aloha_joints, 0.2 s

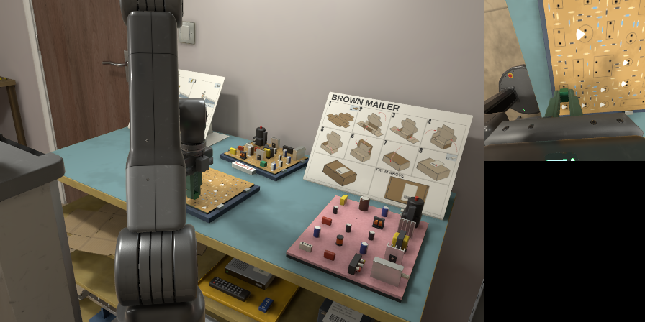R joints -41 35 96 0 49 -45, 437 242 54, 0 0 -100, 100 -7 0, 15. Torso joints 391. Base. Camera -286 -362 568, 77 49 -41, 54 -84 3
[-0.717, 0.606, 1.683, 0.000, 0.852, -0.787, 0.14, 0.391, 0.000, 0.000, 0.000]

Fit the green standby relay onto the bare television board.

[-0.717, 0.619, 1.689, -0.001, 0.831, -0.787, 0.09, 0.391, 0.000, 0.000, 0.000]
